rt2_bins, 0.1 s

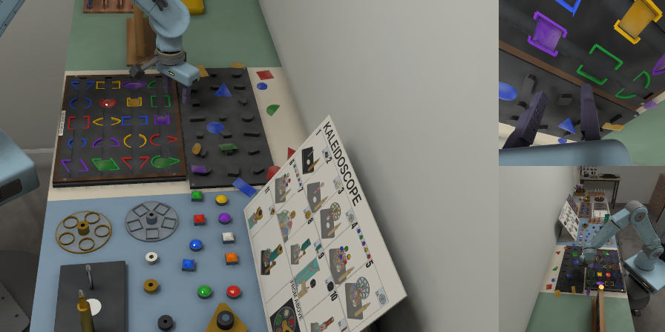R 527 -158 858, 0 1 -100, -15 99 1, 46. Base. Camera -188 -1061 1672, 56 48 -68, 71 -70 8

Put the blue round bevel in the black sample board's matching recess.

0 130 106 126 129 128 158 92 128 128 128
